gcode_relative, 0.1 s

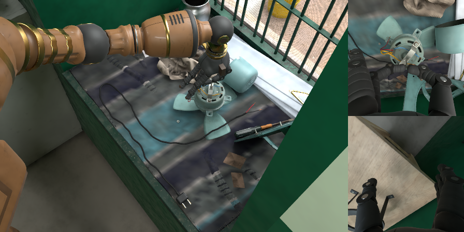R 579 -237 276, 0 0 -100, 0 100 0, 126, tips 0 -75 145, 23 74 147, 0 74 147, -23 74 147. L 486 617 170, 0 0 -100, 87 50 0, 2, tips 0 12 128, 23 -94 137, 0 -8 130, -23 -93 136. Camera 445 -69 1093, -6 51 -86, 99 11 0

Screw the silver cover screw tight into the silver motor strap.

T2 G91 G1 X0.0 Y0.0 Z0.0 A0.0 B0.0 C1.0 S0.0
T2 M100 (thumb) 0.0 1.2 1.2
T2 M100 (index) 0.0 1.9 1.9
T2 M100 (middle) 0.0 -2.1 1.2
